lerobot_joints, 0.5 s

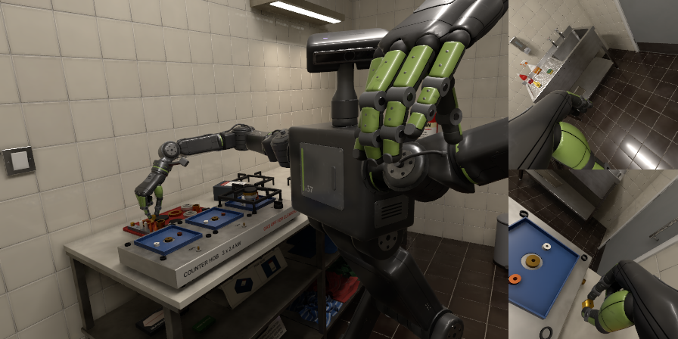R joints 67 94 -70 97 105 -53 -25, 425 -483 987, 0 0 -100, 92 39 0, 4, tips 15 34 125, 15 60 126, 6 45 65, -10 42 58, -22 41 53. L joints 27 114 16 101 114 -90 16, 325 427 1301, 0 0 -100, -100 0 0, 96, tips 15 12 123, 21 -106 124, 4 -106 125, -13 -107 122, -28 -104 102. Torso joints 430. Base. Camera 598 635 1350, -44 -87 -21, -88 46 -6
{"right_j1.pos": 67.0, "right_j2.pos": 93.7, "right_j3.pos": -69.6, "right_j4.pos": 97.4, "right_j5.pos": 105.5, "right_j6.pos": -52.5, "right_j7.pos": -24.6, "right_grip.pos": 4, "right_thumb_x.pos": 15.1, "right_thumb_y.pos": 33.7, "right_thumb_z.pos": 124.5, "right_index_x.pos": 15.5, "right_index_y.pos": 59.8, "right_index_z.pos": 126.0, "right_middle_x.pos": 6.4, "right_middle_y.pos": 44.9, "right_middle_z.pos": 64.8, "right_ring_x.pos": -9.6, "right_ring_y.pos": 41.6, "right_ring_z.pos": 57.8, "right_little_x.pos": -21.6, "right_little_y.pos": 40.9, "right_little_z.pos": 52.8, "left_j1.pos": 26.8, "left_j2.pos": 114.5, "left_j3.pos": 15.6, "left_j4.pos": 100.5, "left_j5.pos": 114.5, "left_j6.pos": -89.7, "left_j7.pos": 16.0, "left_grip.pos": 100, "left_thumb_x.pos": 15.0, "left_thumb_y.pos": 12.0, "left_thumb_z.pos": 123.1, "left_index_x.pos": 21.1, "left_index_y.pos": -105.7, "left_index_z.pos": 124.2, "left_middle_x.pos": 4.0, "left_middle_y.pos": -106.2, "left_middle_z.pos": 125.3, "left_ring_x.pos": -12.5, "left_ring_y.pos": -106.9, "left_ring_z.pos": 121.5, "left_little_x.pos": -28.1, "left_little_y.pos": -104.4, "left_little_z.pos": 102.2, "t1.pos": 430.5, "forward.pos": 0.0, "left.pos": 0.0, "turn_left.pos": 0.0}

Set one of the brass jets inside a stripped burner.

{"right_j1.pos": 65.5, "right_j2.pos": 91.0, "right_j3.pos": -67.9, "right_j4.pos": 111.4, "right_j5.pos": 101.7, "right_j6.pos": -52.1, "right_j7.pos": -21.1, "right_grip.pos": 0, "right_thumb_x.pos": 16.0, "right_thumb_y.pos": 42.0, "right_thumb_z.pos": 122.4, "right_index_x.pos": 16.8, "right_index_y.pos": 52.5, "right_index_z.pos": 123.6, "right_middle_x.pos": 6.3, "right_middle_y.pos": 44.8, "right_middle_z.pos": 64.6, "right_ring_x.pos": -9.8, "right_ring_y.pos": 41.1, "right_ring_z.pos": 58.0, "right_little_x.pos": -21.3, "right_little_y.pos": 41.0, "right_little_z.pos": 52.7, "left_j1.pos": 26.8, "left_j2.pos": 114.4, "left_j3.pos": 15.6, "left_j4.pos": 100.5, "left_j5.pos": 114.5, "left_j6.pos": -89.7, "left_j7.pos": 16.1, "left_grip.pos": 100, "left_thumb_x.pos": 15.0, "left_thumb_y.pos": 12.0, "left_thumb_z.pos": 123.1, "left_index_x.pos": 21.1, "left_index_y.pos": -105.6, "left_index_z.pos": 124.2, "left_middle_x.pos": 4.0, "left_middle_y.pos": -106.2, "left_middle_z.pos": 125.3, "left_ring_x.pos": -12.6, "left_ring_y.pos": -106.9, "left_ring_z.pos": 121.5, "left_little_x.pos": -28.2, "left_little_y.pos": -104.4, "left_little_z.pos": 102.2, "t1.pos": 430.4, "forward.pos": 0.0, "left.pos": 0.2, "turn_left.pos": 0.0}
